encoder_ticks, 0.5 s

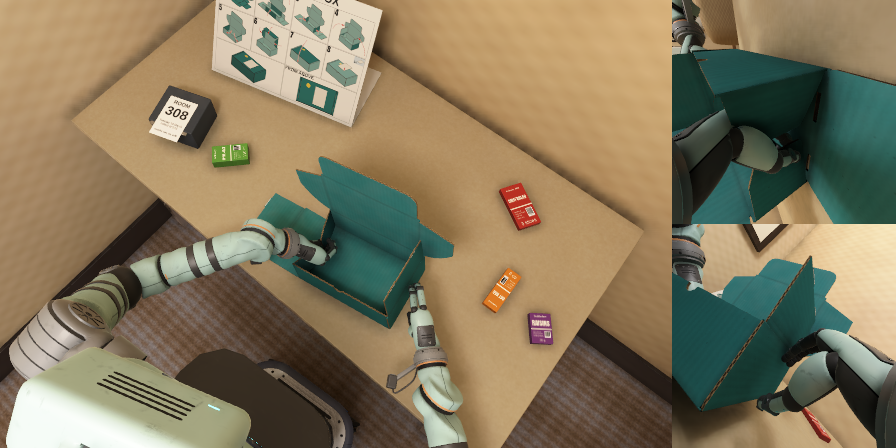R joints 11 44 -38 108 -8 -4 52, 455 -124 91, 52 48 -71, 57 42 70, 53, tips 13 7 105, 13 72 105, 3 73 105. L joints 17 29 -31 102 53 -52 -59, 477 110 27, 70 5 -72, 1 100 7, 0, tips 15 -33 104, 18 -44 105, 2 -39 103. Torso joints 286. Base. Camera 175 -142 1144, 30 22 -93, 57 -82 -1
2178,2553,1620,3279,1960,1999,2637,53,13,7,105,13,72,105,3,73,105,2239,2373,1698,3211,2655,1454,1376,0,15,-33,104,18,-44,105,2,-39,103,286,0,0,2048

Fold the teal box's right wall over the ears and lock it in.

2523,2701,1283,3119,1909,2342,2659,57,13,6,105,21,78,105,3,73,105,2255,2375,1698,3191,2695,1437,1399,0,17,-63,88,15,-25,95,4,-33,99,285,0,0,2048
